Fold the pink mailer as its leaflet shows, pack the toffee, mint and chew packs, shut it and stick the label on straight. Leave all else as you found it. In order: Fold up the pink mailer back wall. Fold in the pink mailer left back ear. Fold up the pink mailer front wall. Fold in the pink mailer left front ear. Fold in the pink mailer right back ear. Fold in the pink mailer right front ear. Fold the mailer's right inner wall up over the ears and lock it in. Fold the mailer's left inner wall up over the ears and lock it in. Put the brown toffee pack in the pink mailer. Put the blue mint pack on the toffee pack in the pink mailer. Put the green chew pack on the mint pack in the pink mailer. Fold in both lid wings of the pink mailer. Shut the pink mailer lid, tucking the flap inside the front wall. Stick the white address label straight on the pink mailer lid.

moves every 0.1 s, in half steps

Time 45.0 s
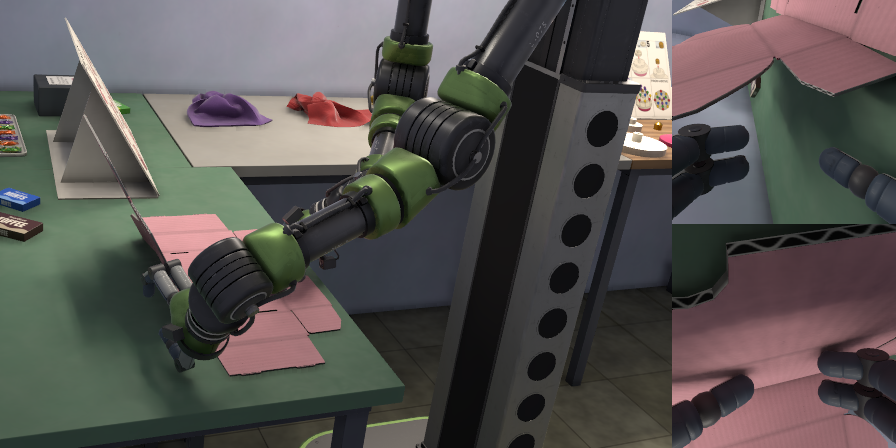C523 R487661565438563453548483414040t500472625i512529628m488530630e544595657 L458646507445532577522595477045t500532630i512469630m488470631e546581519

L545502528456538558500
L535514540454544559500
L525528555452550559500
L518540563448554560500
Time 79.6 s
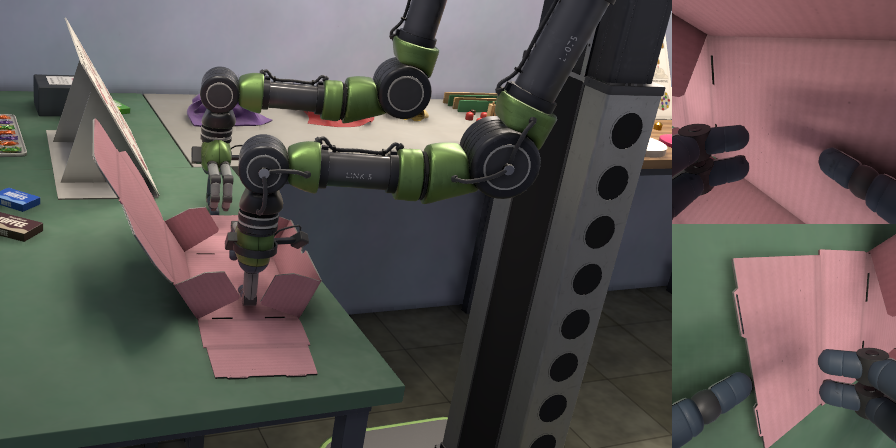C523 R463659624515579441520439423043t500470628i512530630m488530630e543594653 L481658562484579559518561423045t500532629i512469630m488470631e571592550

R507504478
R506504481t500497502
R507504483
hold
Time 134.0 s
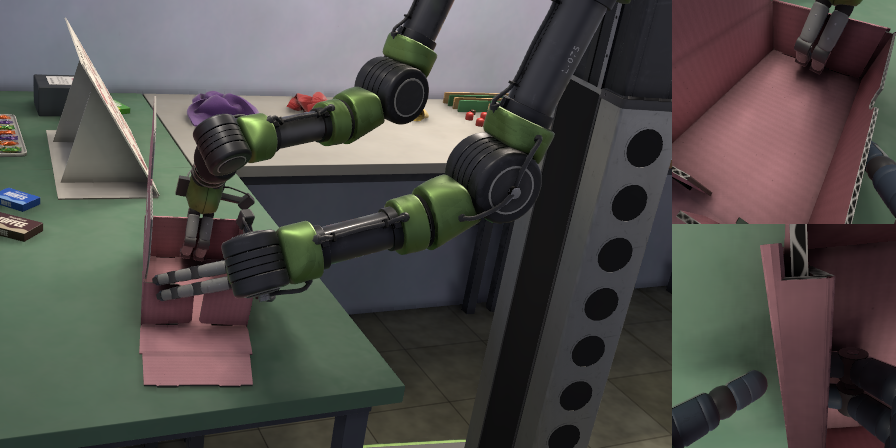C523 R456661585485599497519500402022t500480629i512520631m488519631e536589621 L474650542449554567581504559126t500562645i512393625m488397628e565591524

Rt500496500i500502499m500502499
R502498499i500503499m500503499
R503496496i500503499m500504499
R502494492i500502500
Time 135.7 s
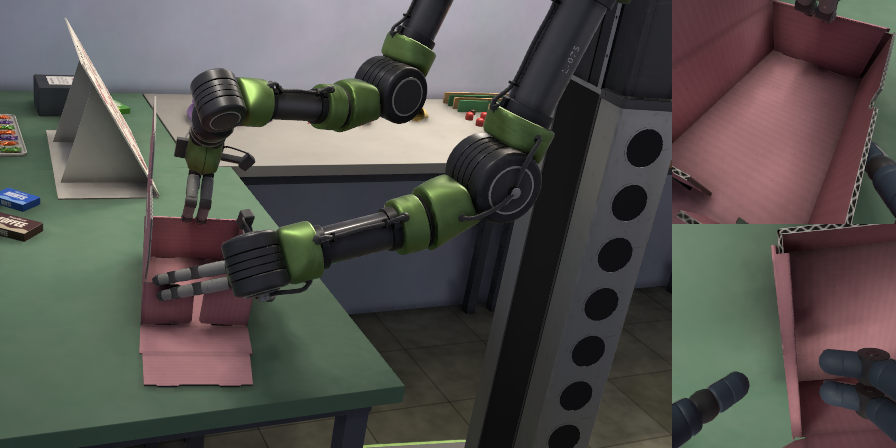C523 R456643585490599496519498402045t500468629i512531630m488531630e535588621 L474650542449554567581504559126t500562645i512393625m488397628e565591524

R494500540476498488500
R496518522485498492500
R500526509
R501526502
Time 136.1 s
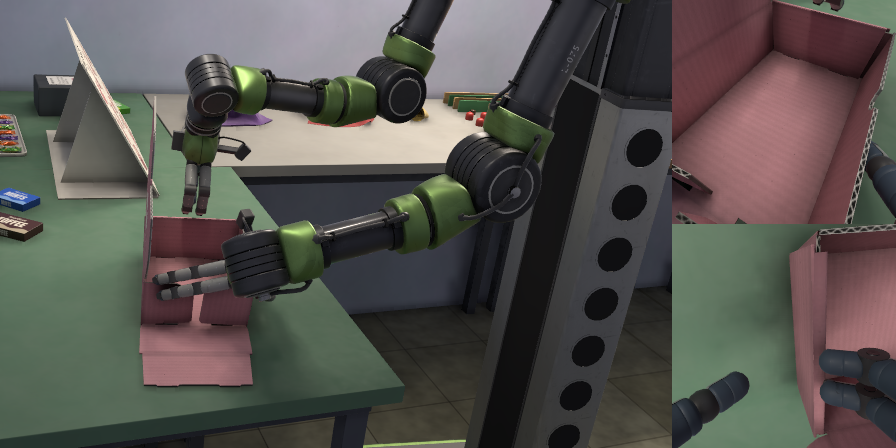C523 R455644590495599485519486403045t500468629i512531630m488531630e536589625 L474650542449554567581504559126t500562645i512393625m488397628e565591524

R502522499
R500518500
R501518502i500500502
Ri500501503
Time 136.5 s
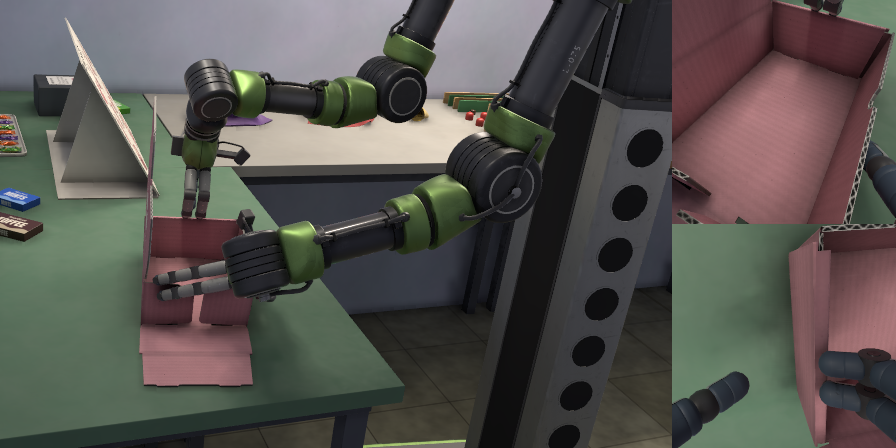C523 R455646590496599484520485403045t500468629i512530628m488530629e535589625 L474650542449554567581504559126t500562645i512393625m488397628e564591524

Ri500501504m500500502
Ri500501505
Rm500501503
Ri500501506
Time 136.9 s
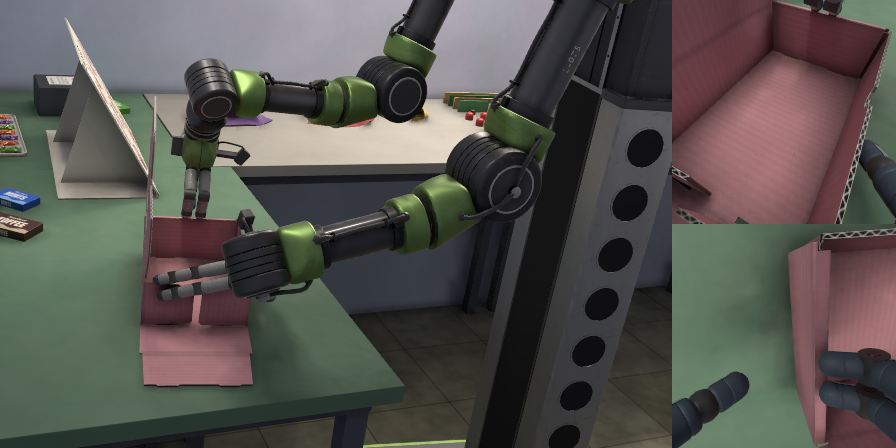C523 R455646590496599483520485403045t500468629i512530628m488530629e535589625 L474650542449554567581504559126t500562645i512393625m488397628e564591524

Ri500502506m500501503
hold
Ri500502506 L504502503i500503502
L504492500i500500501m500500501
L506480499505496493500t500502500i500499500m500499500
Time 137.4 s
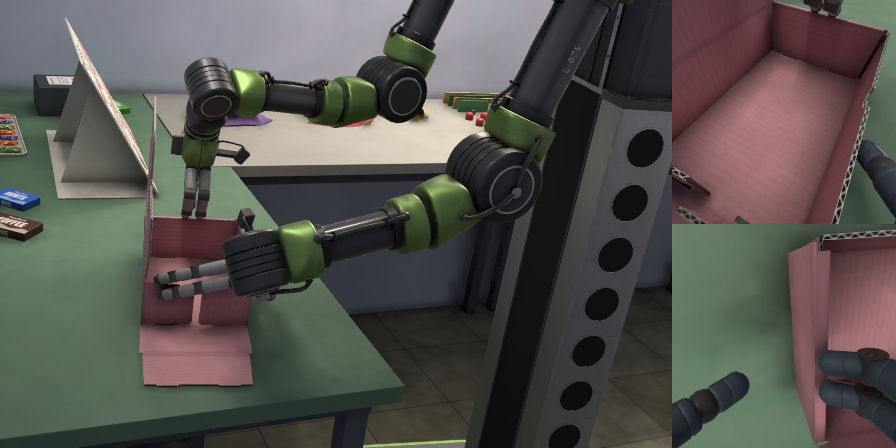C523 R455646590496599483520484403045t500468629i512530629m488530630e535589625 L475649542449554567581503559126t500562645i512394626m488396628e564591524

Ri500503506 L506468499504490495500t500503500i500499499m500501500
R502516504m500502502 L510458493503482496500t500505500i500499499
R502510504 L511452483502474499500t500515498i500501501
R501494502i500504506 L517454468502468499500t500531486i500502502
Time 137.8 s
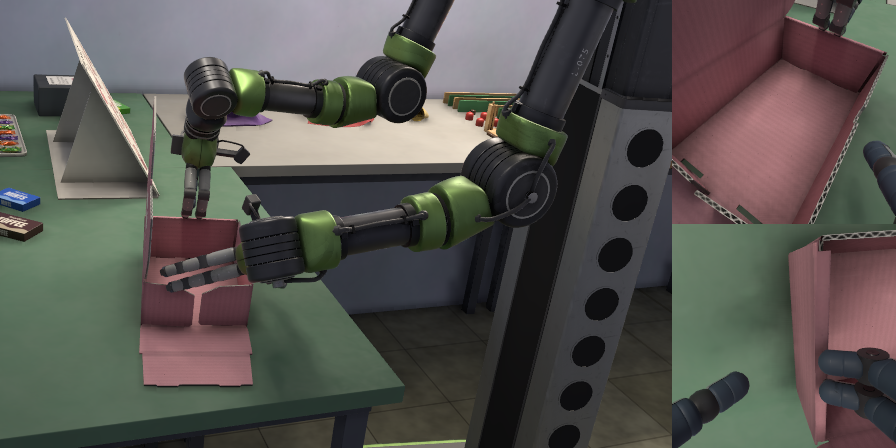C523 R455645590496599483520484403045t500468629i512530630m488531631e535589625 L476643539443555562574500567126t500573644i512394626m488401632e570593526

R502470499i500504506m500502502 L519458456502464499500t500534481i500503502
R505452472495500503500m500501500 L519466451500464500500t500524485i500503502
R510440429478498501500i500501501m500499499 L517474455501466502500
R515450392461496498500i500497496m500499498 L512484467501476502500
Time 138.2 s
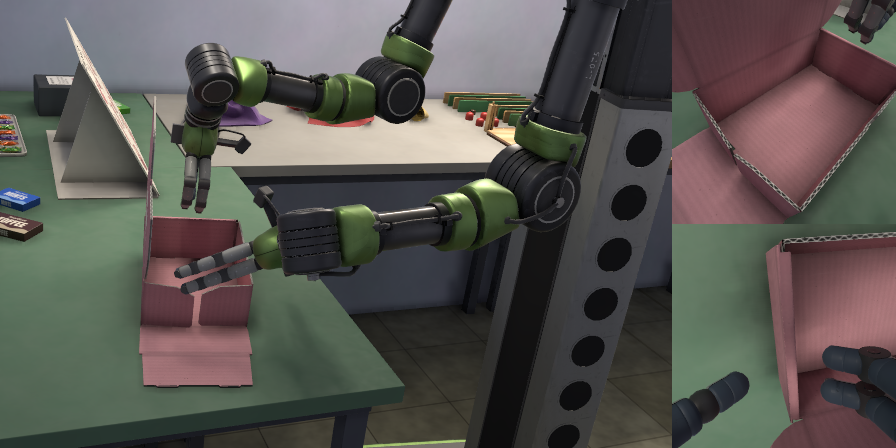C523 R456638583496597477520478404047t500468629i512534635m488531632e535589624 L478637531432555550559500581126t500603627i512399629m488401633e581595529

R517470366449494498500m500499499 L507492480501486502500t500501499
R516504364444494496500
R513542373443496492500
R511576401451496490500i500500499
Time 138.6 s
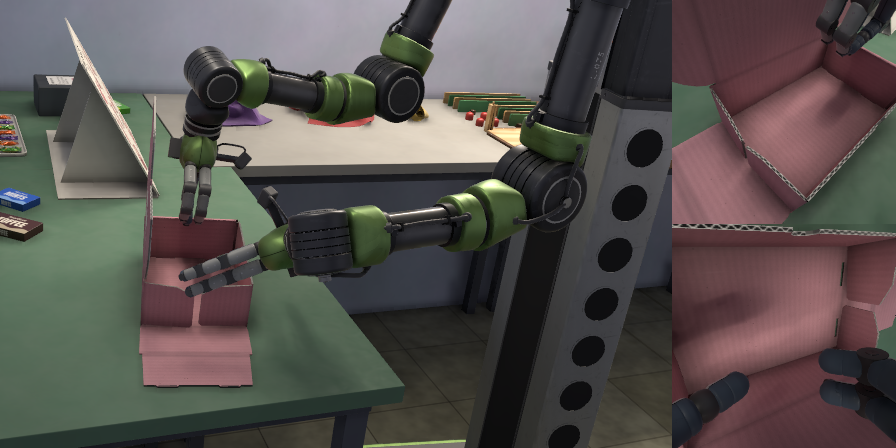C523 R458640561500586449522451416045t500468629i512531631m488531631e534588622 L479637529430554547556500583126t500603627i512399629m488401633e583595530

R507596442463498490500
R503596476477498492500
R503582496488500495500
R501562502
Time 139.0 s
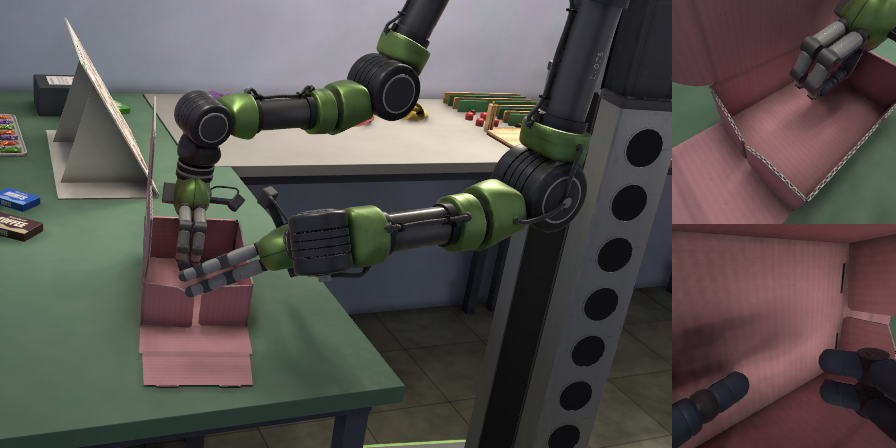C523 R459655555505579439520439423045t500468629i512531631m488531631e532588622 L479637529430554547556500583126t500603626i512399629m488401633e583595530

R502548504
R501532502
hold
Rt500497502
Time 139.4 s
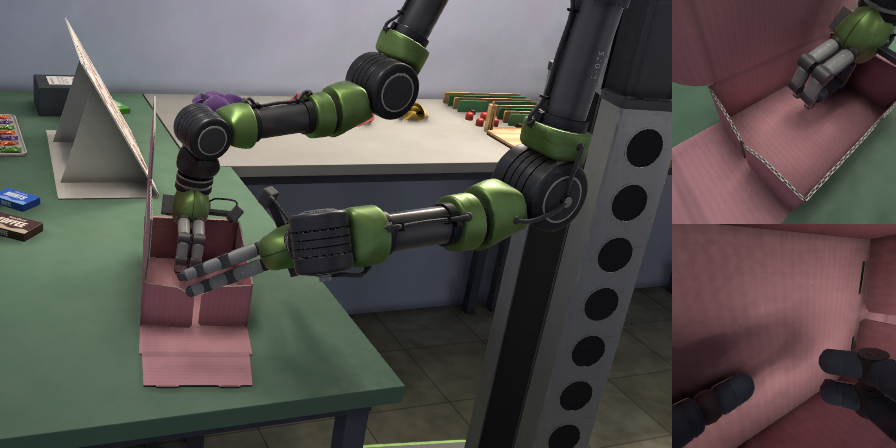C523 R458659556504579439520439423041t500472627i512531631m488531631e531587621 L479637530430554547556500583126t500603626i512399629m488401633e583595530

R504510500t500495503
R504510500t500494504
Rt500493504
Rt500492504 Li500499499m500493493
Rt500491505 Lt500496503i500503502m500496496
Rt500490505 Lt500487510i500511509m500508505
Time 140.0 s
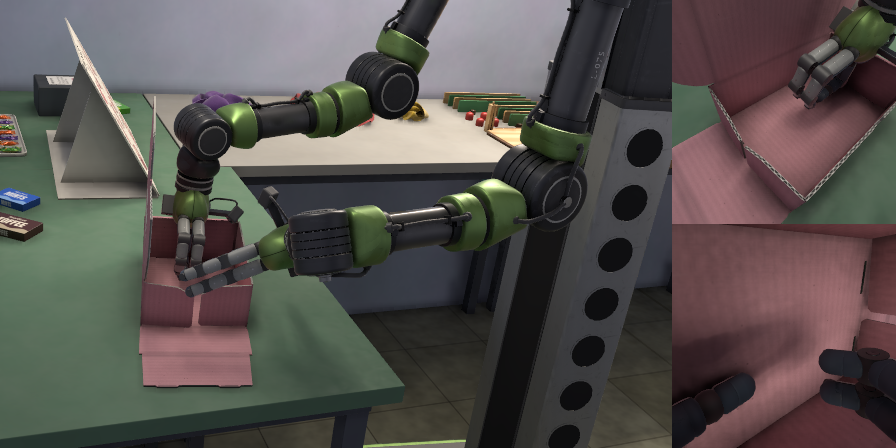C523 R458659556504579439520440423041t500473628i512531631m488531631e531587621 L479637530430554547556500583126t500601628i512401631m488401632e583595530

Rt500489505 Lt500478516i500520514m500514510
Rt500488505 Lt500477515i500522514m500521512
Rt500488505 Li500518510m500514507
Rt500487505 Li500510505m500507502
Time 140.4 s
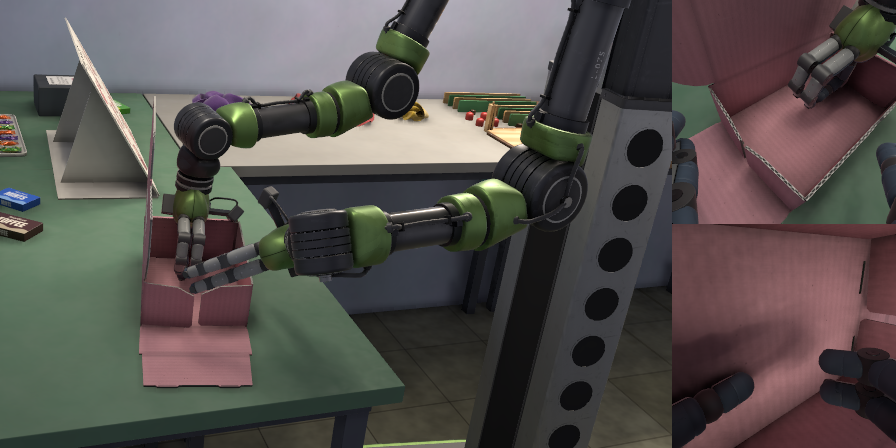C523 R458658556504579439520440423042t500472629i512531631m488531631e531587621 L479637530430554547556500583126t500577644i512423646m488426648e583595530

Rt500486505
hold
Rt500485504 L496500502m500499498
L475506509500506500500
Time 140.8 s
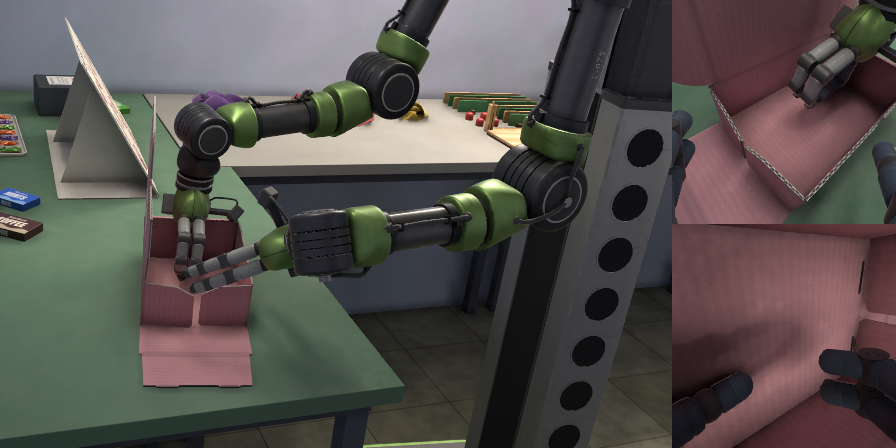C523 R459658555504580439520440423043t500471629i512531631m488531631e531587621 L479637530430554547556500583126t500576645i512426647m488426646e583595530

Rt500485504 L454514516500512500500
Rt500485504 L441520520500518500500
Rt500485505 L442524520499520498500
Rt500484505 L455518513499516498500
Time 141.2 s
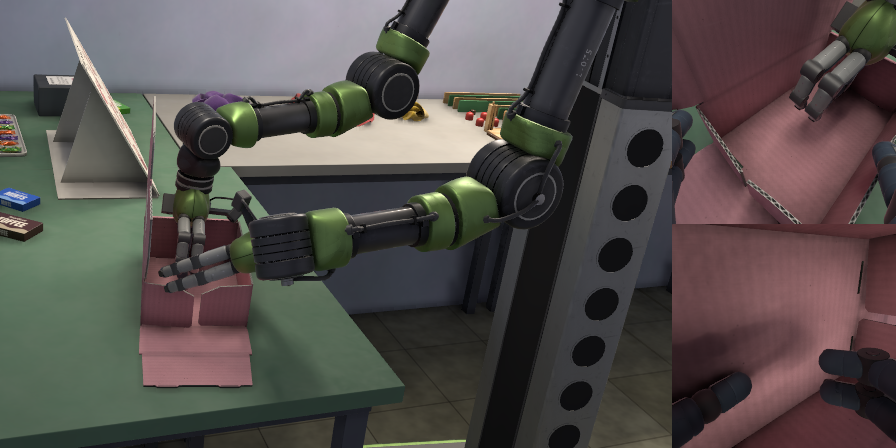C523 R459658555504580440520440423044t500470629i512531631m488531631e531587621 L471640532434554553563500578126t500576645i512426647m488426646e572593526

L467510506
Rt500483505 L478502501
L483500498
hold
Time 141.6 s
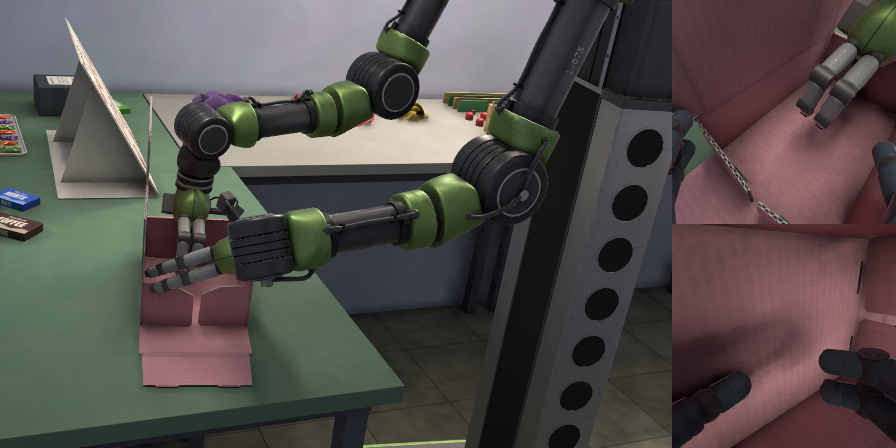C523 R459658555504580439520440423044t500470629i512531631m488531631e531587621 L466641533437554555566500575126t500576645i512426647m488426646e566592524

Rt500483505 L496498500
L511496499500498500500
Rt500482505 L524492498
L526494497500498500500
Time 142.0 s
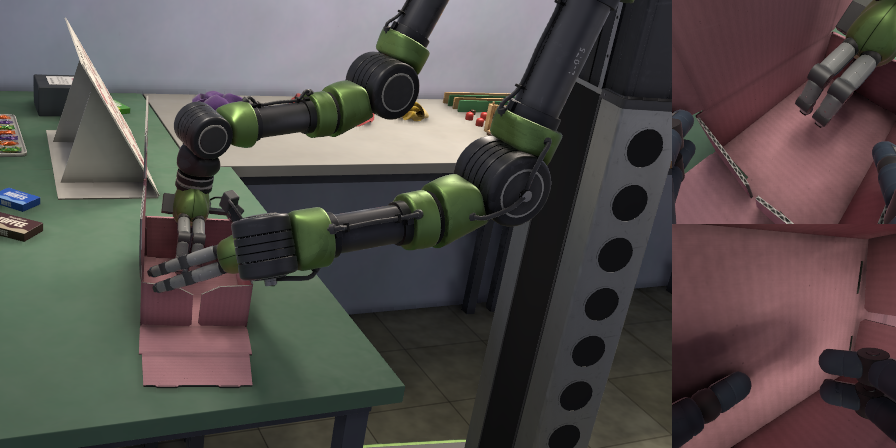C523 R459658555504579439520440423044t500470629i512531631m488531631e531587621 L468640532436554555565500576126t500576645i512426647m488426646e568592524

Rt500481504
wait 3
Rt500481504
hold
L499500503
hold
hold
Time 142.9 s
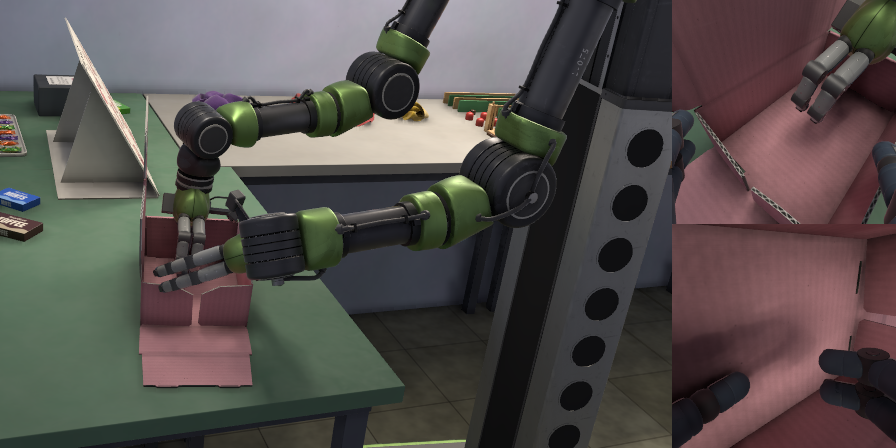C523 R459658555504579439520440423045t500469629i512531631m488531631e531587621 L469640532436554554565500576126t500576645i512426647m488426646e570592525

L515494485500494500500t500491501i500508500m500510501
L531484465499490503500t500487501i500512500m500513501
L537474446492494511500t500488500m500512500
Rt500480505 L530468434484504525500t500490499i500510499m500510499
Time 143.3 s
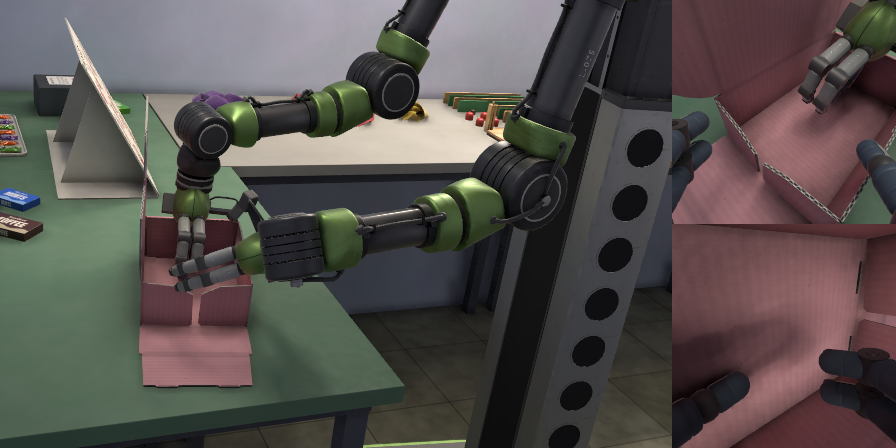C523 R459658555504579439520440423045t500469629i512531631m488531631e531587621 L474637526433553551562504578107t500563646i512438647m488440647e574593526

L522466431472516537500t500490499i500510499m500510499
L516468432463524549500t500489500i500511500m500511500
L515470435457530555500t500488500i500512500m500513499
L515472435452534555500t500488497i500512497m500513495
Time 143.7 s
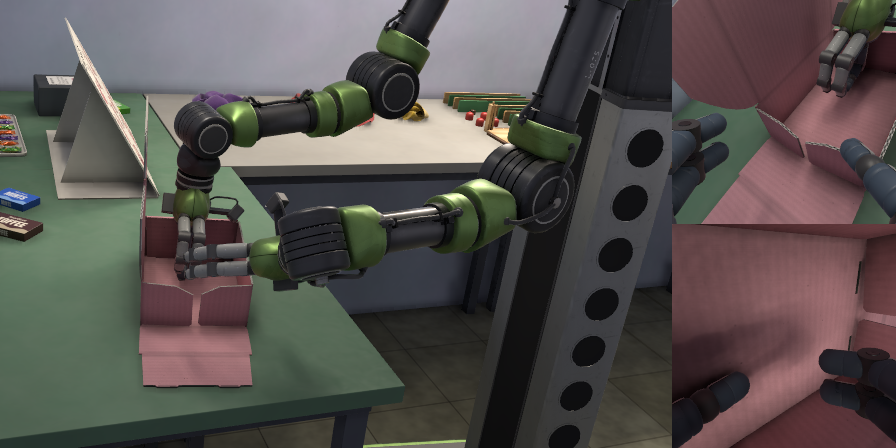C523 R459658555504579439520440423045t500469629i512531631m488531631e531587621 L476632515426544551566537565079t500549646i512452647m488454646e576594525

L516480432449538552500t500488493i500512493m500513490
L516488428447540549500t500487486i500513486m500513486
L516502424447544544500t500490489i500508491m500506493
L514514424446548538500t500495499i500502499m500502500
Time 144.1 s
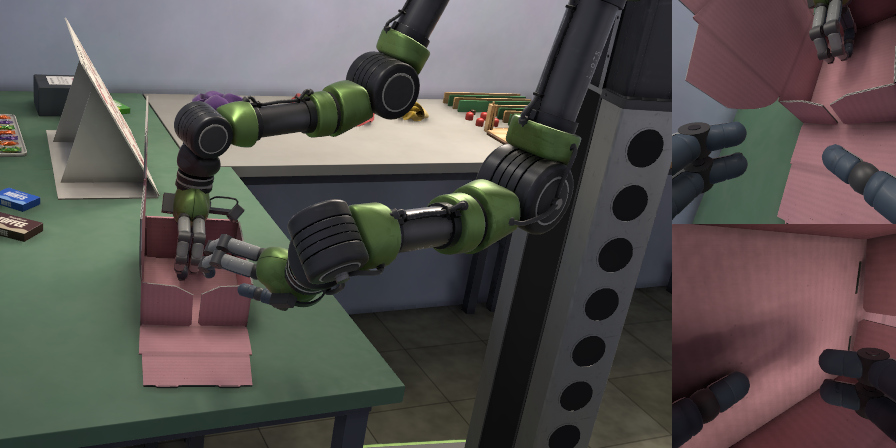C523 R459658555504579439520440423045t500469629i512531631m488531631e531587621 L479630502427538556562571533050t500534633i512467635m488468634e575593522

L514530429446554531500t500499497i500501496m500501497
R504518503t500480504 L511540435448558526500t500498499i500502499m500501499
R507518496 L510546442450562520500t500491495i500507497m500506497
R510518488 L508546448450564517500t500499497i500501497m500501498
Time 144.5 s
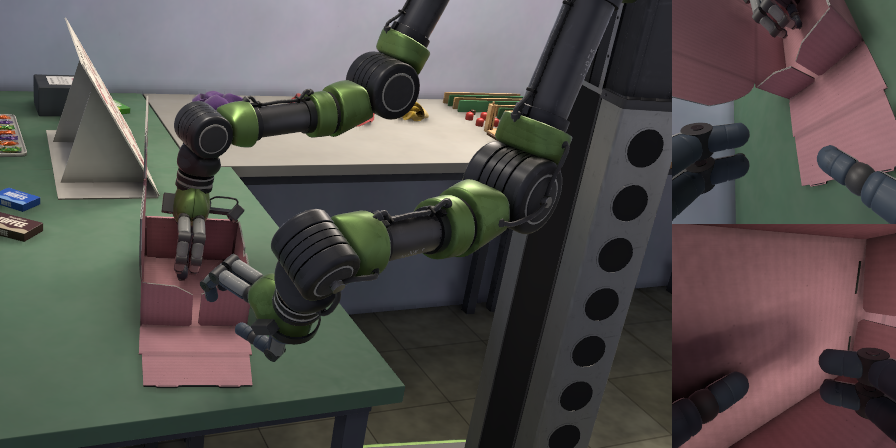C523 R459658555504580440520440422046t500468629i512531631m488531631e531587621 L481637492441546566554584491042t500529631i512470633m488471632e569591515

R512520480 L508546451451566515500t500499499i500501499m500501499
R517520473 L507544453454568511500t500503499i500499498m500498499
R520522465t500484505 L505542454455570508500
R522524461t500486505 L506540456457570505500m500499499
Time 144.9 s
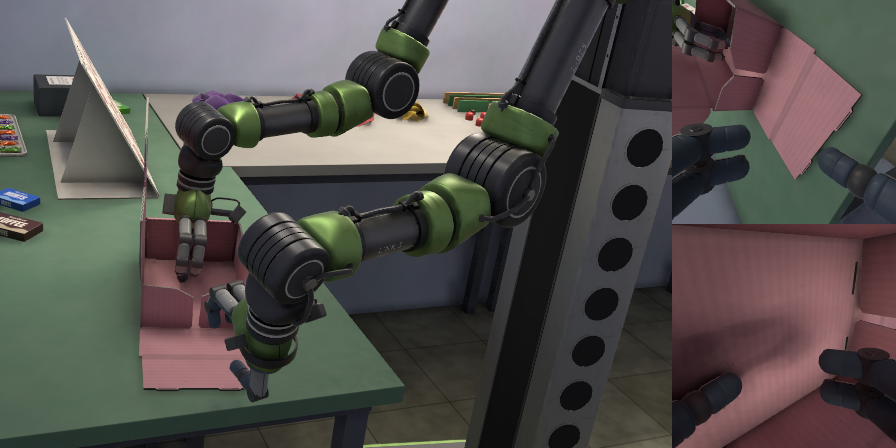C523 R460657551503580440520441422050t500464629i512531631m488531631e531586619 L483644484465561571536579451044t500531630i512470631m488470631e562587510

R523524463t500487505 L505534463461564503500
R523524463t500488506 L505528470469552501500
R523524467t500489506 L502518478478540501500
R522524473t500489506 L501512486485528501500
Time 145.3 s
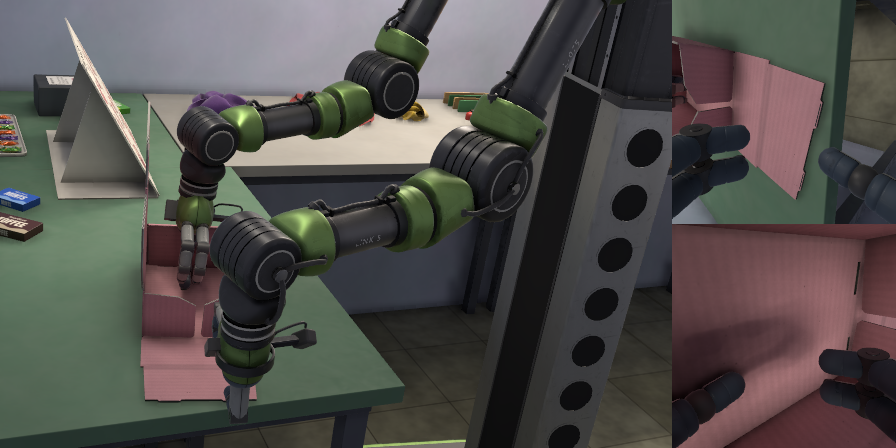C523 R461657546503580440521441422048t500466630i512531631m488531631e531586617 L484649479485572568517569430045t500532630i512470631m488470631e556585507

R520522478t500489506 L500506491491516500500
R518522483
Rt500488505 L502502499
Rt500488505
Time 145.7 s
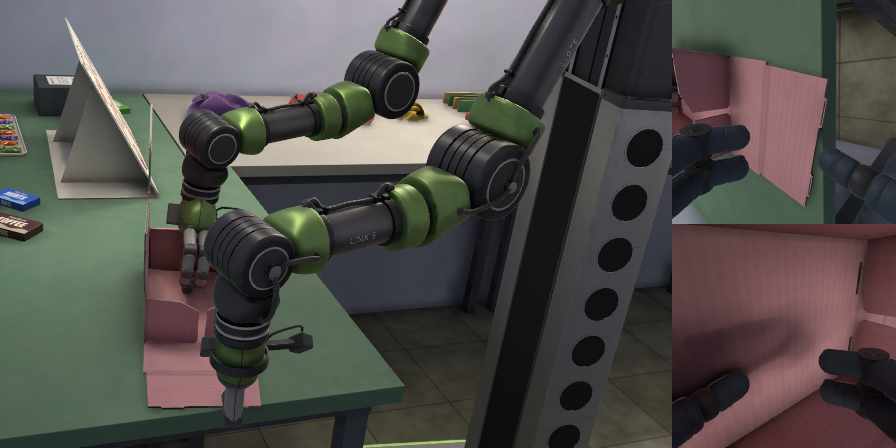C523 R463658544503580440521441422045t500469630i512531631m488531631e531585616 L484650478488574566514567427045t500532630i512470631m488470631e555584507

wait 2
Rt500486504
R507518501
R508518498 L500500500
R511518492 L502504492505500502500
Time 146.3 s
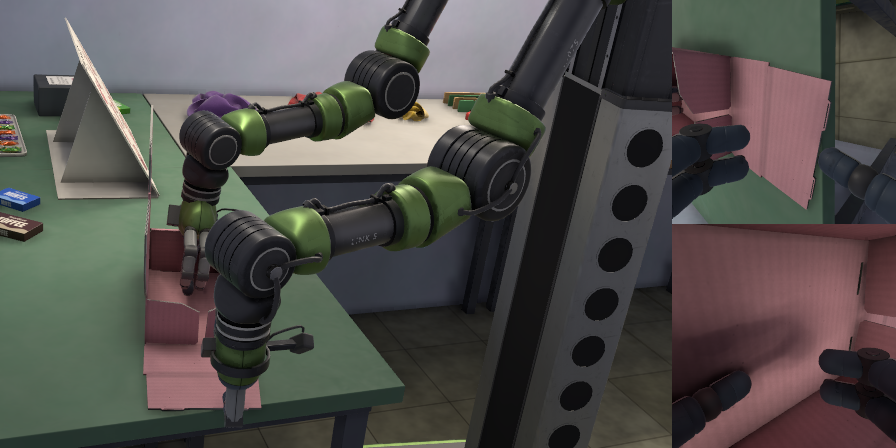C523 R463658543504580440521440422044t500470630i512531631m488531631e531585616 L484650478488574566514567427045t500532630i512470631m488470631e556584507

R516518483 L504508482511502503500
R520518473t500485503 L506510474514502504500
R521520468 L505510470515502503500
R522520470t500487503 L506510469515502503500
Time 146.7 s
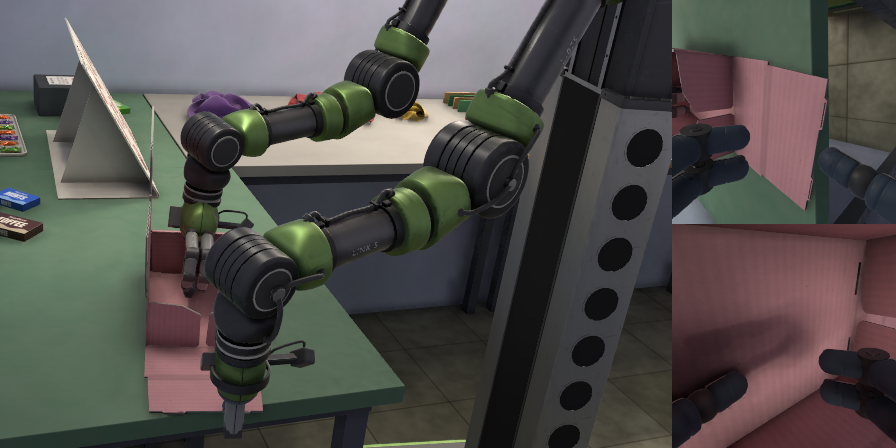C523 R464658540503580440521441422047t500467630i512531631m488531631e530585614 L485651475487569571512572432045t500532630i512470631m488470631e553582503

R519520476 L506508474514502501500
Rt500489504 L507506483510500502500
R513520491
hold
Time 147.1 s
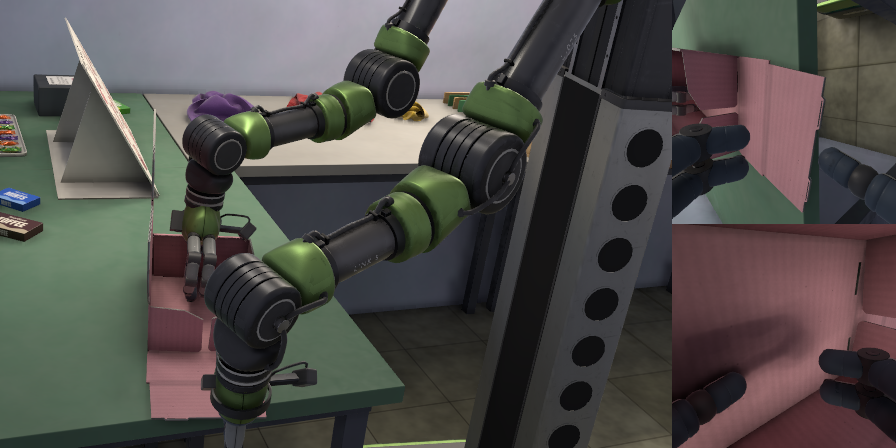C523 R465658538503580440521441422047t500467629i512531631m488531631e530584613 L486652472487564576511577437045t500532630i512470631m488470631e551579497

Rt500490505
L500500500
hold
Rt500490505 L509510504505500502500
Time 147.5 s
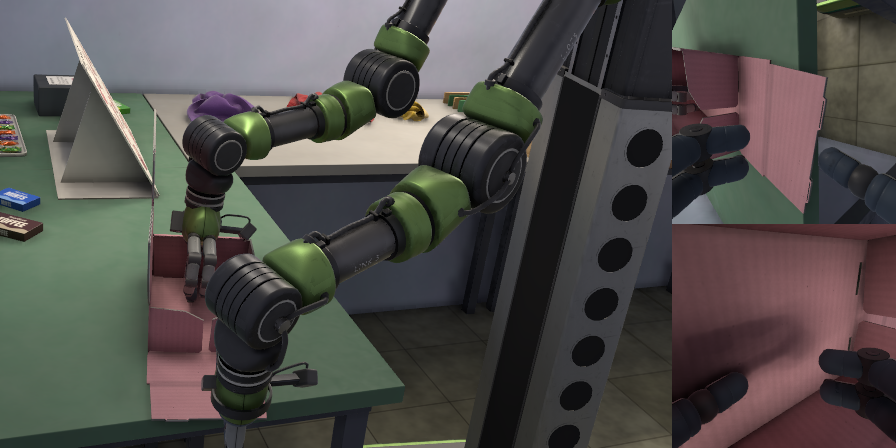C523 R465658537504580440521441422046t500468629i512531631m488531631e530584613 L486652471487564576511577437045t500532630i512470631m488470631e551579497

L525524514515500503500
L528540519520500503500
L519550522518500504500
L504542532515500503500
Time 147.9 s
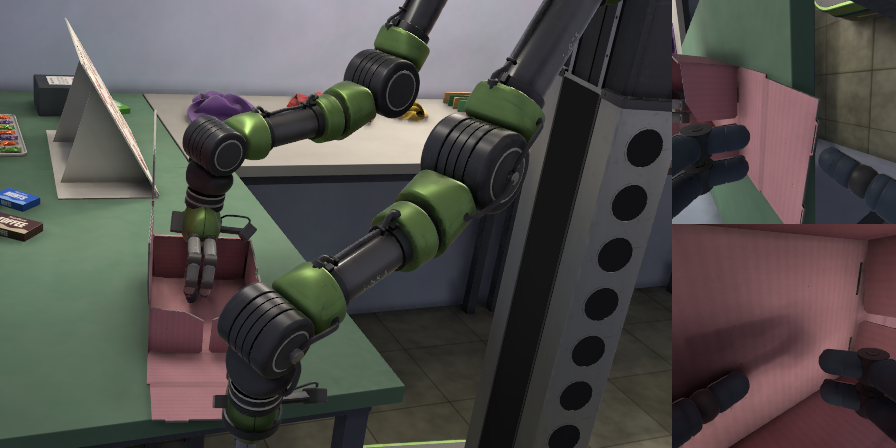C523 R465658537504580440521440422045t500468629i512531631m488531631e530584613 L489658474486556581509583444045t500532630i512470631m488470631e551577495

Rt500489505 L495526550513500502500
L493504554510500502500
L496484539507500501500
L497462520507500501500
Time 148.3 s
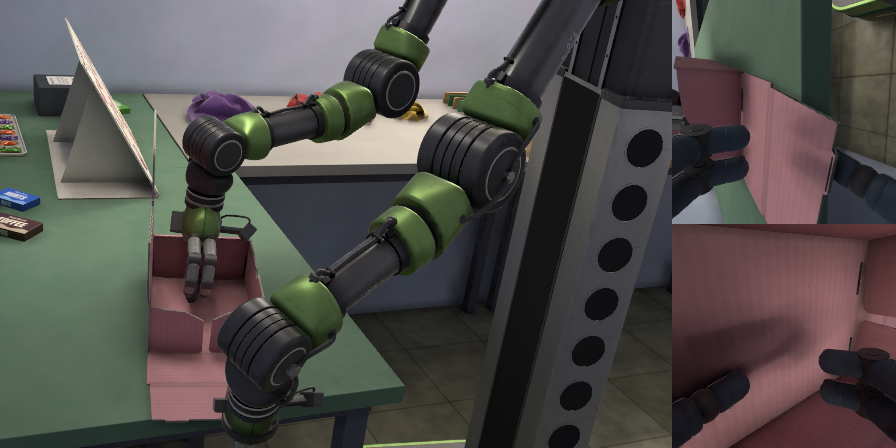C523 R465658537504580440520441422045t500469629i512531631m488531631e530584613 L489660481486551585509586449045t500532630i512470631m488470631e551578497

L498446510510500502500
L498432513510500502500
L497420520510500502500
L495416530510500502500
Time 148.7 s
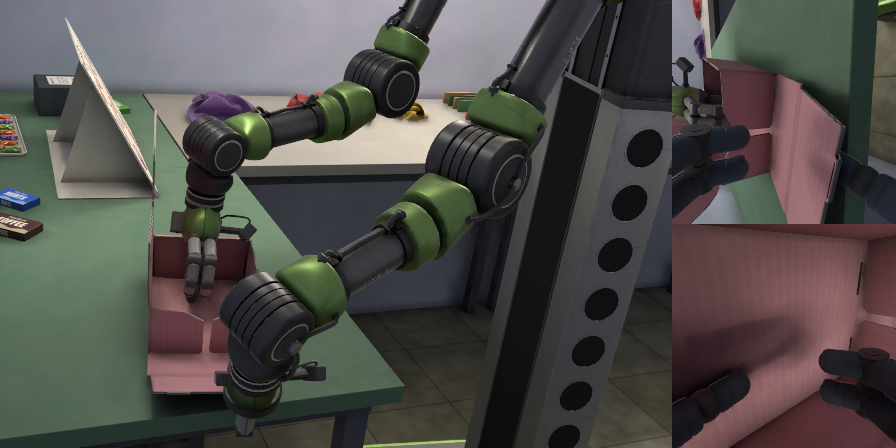C523 R465658537504580440521440422044t500469629i512531631m488531631e530584613 L488650484485547587508588454045t500532630i512470631m488470631e554581500

Rt500487505 L492414540513500502500
L488418554517500502500
L485420565520502503500
L483428575518502504500
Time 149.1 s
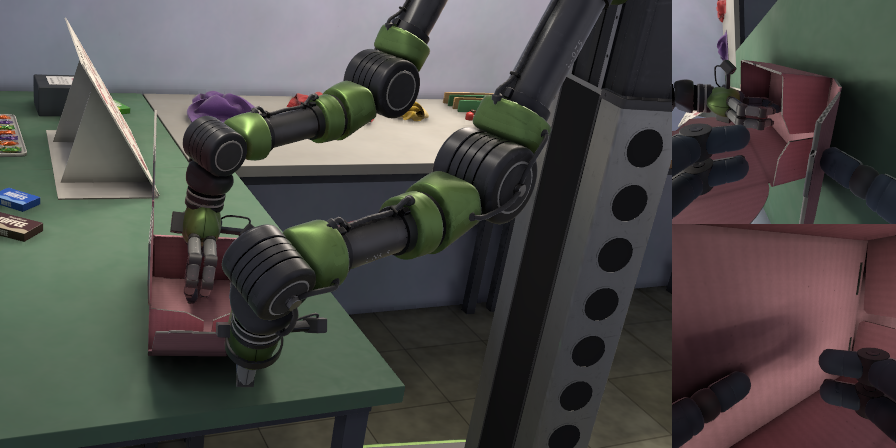C523 R465658537504580440521440422044t500469629i512531631m488531631e530584612 L487637490484541590507591459045t500532630i512470631m488470631e557584505

L483436582517502502500
Rt500486505 L480448590514500501500t500499499
L479460597511500503500
L480474602508500502500
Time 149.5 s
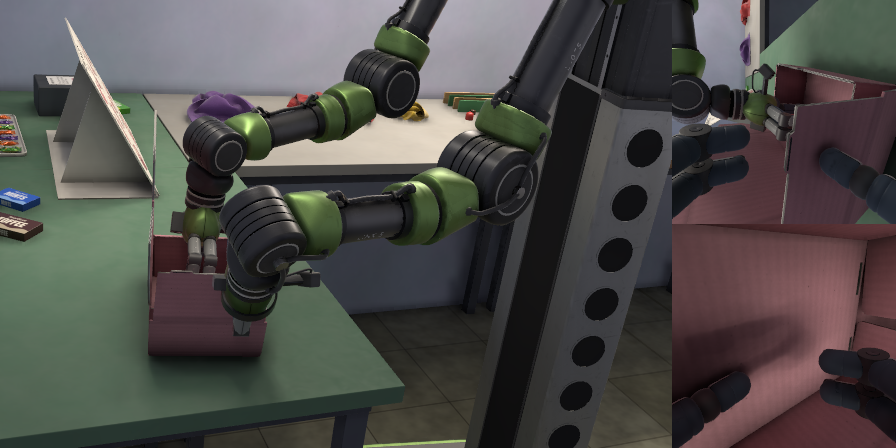C523 R465658537504580440521440422044t500469629i512531631m488531631e530584612 L483626506484533593506594468045t500532629i512470631m488470631e560587511

L479488604t500499500
L487490557
Rt500485505 L500484484
L511486419497500499500
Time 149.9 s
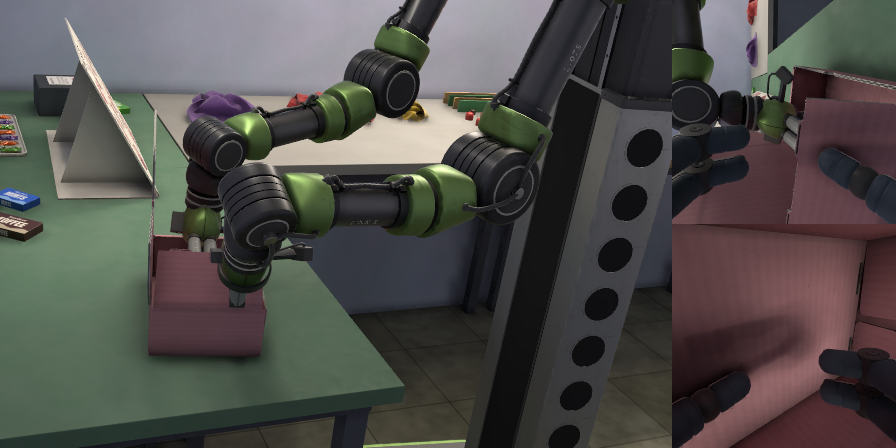C523 R465658537504579439521440423044t500469630i512531631m488531631e530584612 L481624516484531594505595469044t500531629i512470631m488470631e561589516

L516500382487500498500
L516516369479500495500t500500501
L511528365472500495500
L506532376470500495500
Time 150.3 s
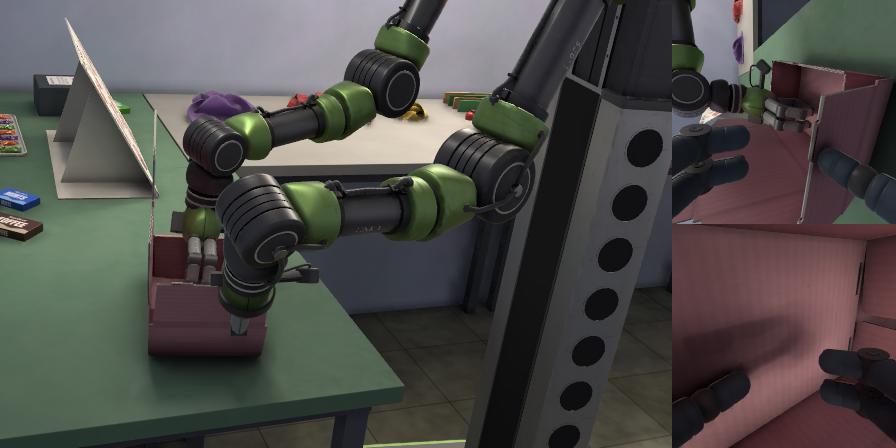C523 R465658537504580440520440422045t500469630i512531631m488531631e530584613 L483625496484539591507592461045t500531630i512470631m488470631e557585507

L502530397473500496500
Rt500484505 L498524415478500496500
L495522423482500496500
Rt500484504 L493538431485500497500
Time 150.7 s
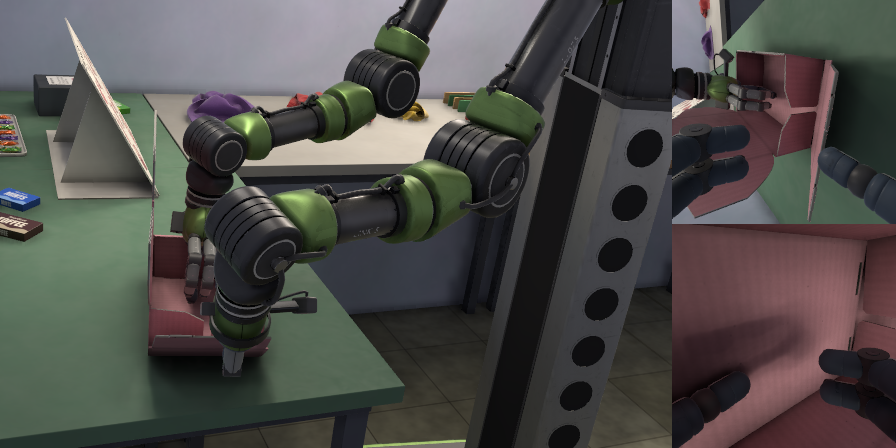C523 R465658537504580440520440423045t500469630i512531631m488531631e530584613 L483630480485551585509586450044t500531630i512470631m488470631e553580500

L491564441
L491588450490500498500
L490598456
L493582465493500499500
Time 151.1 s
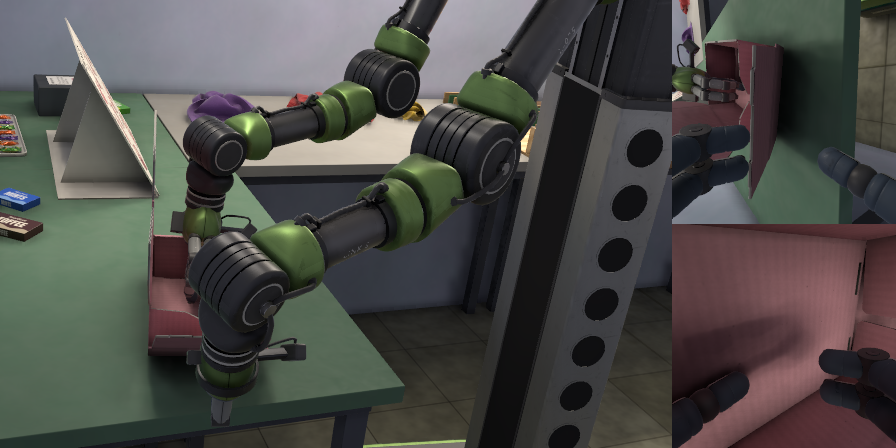C523 R465658537504580440521440423045t500468630i512531631m488531631e530584612 L481643470486555582509583446044t500531630i512470631m488470631e546573492

L496550480
hold
hold
hold
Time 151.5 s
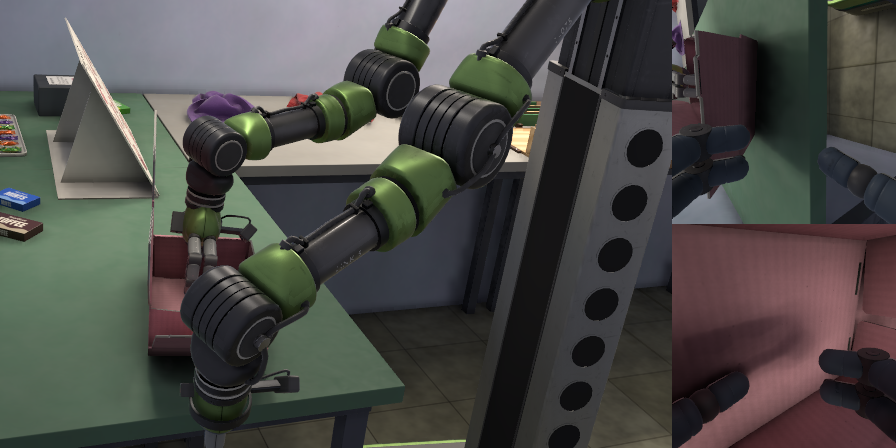C523 R465658537504580440520440422045t500468629i512531631m488531631e530584612 L481649467486557581509582444044t500531630i512470631m488470631e543568487

L501500502
Rt500486504i500494503m500494503
hold
Ri500494503m500494503
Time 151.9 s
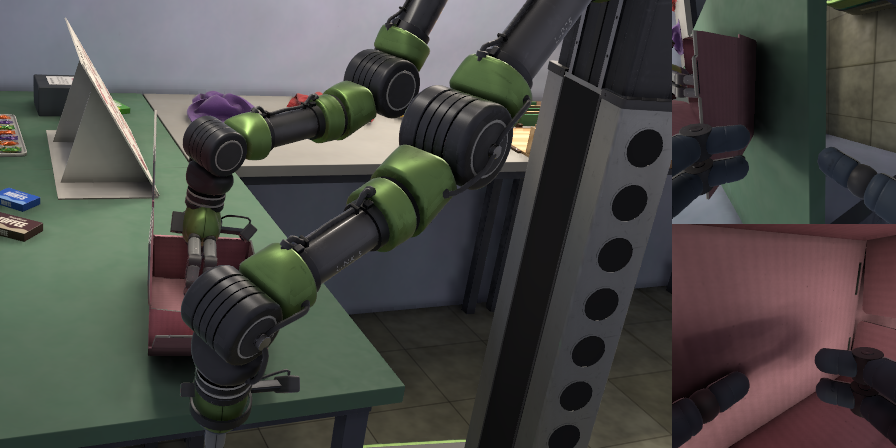C523 R465658537504580440521440422042t500468629i512527633m488527633e530584612 L481649467486557581509582444044t500531630i512470631m488470631e543568488

Rt500486505i500494503m500494503
Ri500494503m500494503
Ri500494503m500494503
Ri500494502m500494502
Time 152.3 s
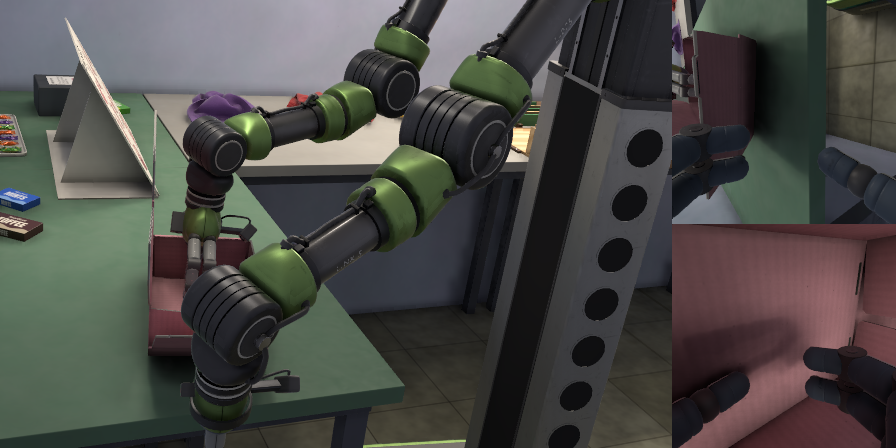C523 R465658537504580440520440422035t500469629i512521637m488521637e530584613 L481649467486557581510582444044t500531630i512470631m488470631e543568488

Ri500494502m500494502
Ri500493502m500493502
Ri500493502m500493502
Ri500493502m500493502
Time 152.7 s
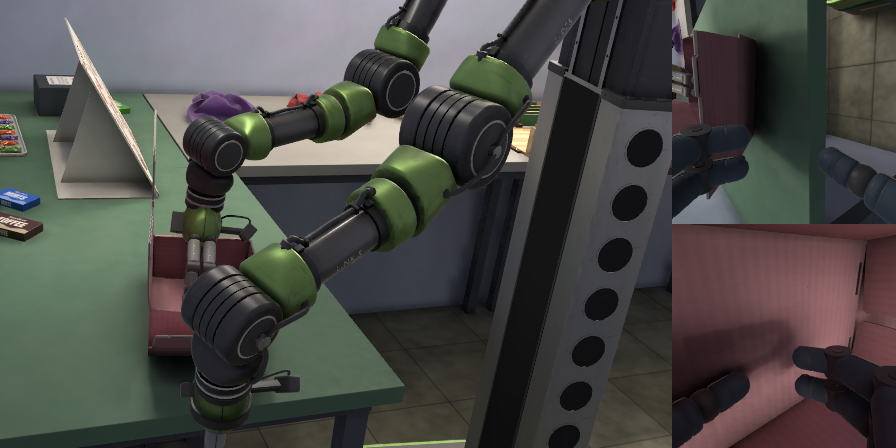C523 R465658537504580440520440422028t500469629i512513639m488514640e530584613 L481649467486557581510582444044t500531630i512470631m488470631e543568488

Ri500493501m500493501
Ri500493501m500493501
Ri500493501m500493501
Ri500495501m500496501
